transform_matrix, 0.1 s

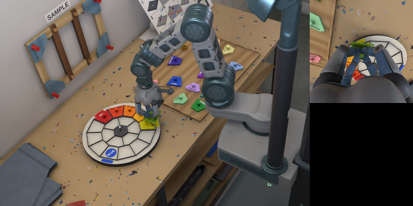R 475 156 92, 0 0 -100, 41 91 0, 9, tips 0 -13 157, 13 0 157, 0 15 156, -15 0 156. Base. Camera -376 1017 1388, 48 -50 -72, -80 -58 -13
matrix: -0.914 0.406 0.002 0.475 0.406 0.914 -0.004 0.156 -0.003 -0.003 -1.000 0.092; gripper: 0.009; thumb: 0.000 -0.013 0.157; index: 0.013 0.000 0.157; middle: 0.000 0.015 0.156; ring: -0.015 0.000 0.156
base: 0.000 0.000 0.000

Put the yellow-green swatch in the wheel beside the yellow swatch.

matrix: -0.931 0.366 -0.005 0.467 0.366 0.931 0.001 0.203 0.005 -0.001 -1.000 0.086; gripper: 0.000; thumb: 0.000 -0.006 0.153; index: 0.003 0.000 0.151; middle: 0.000 0.005 0.151; ring: -0.004 0.000 0.151
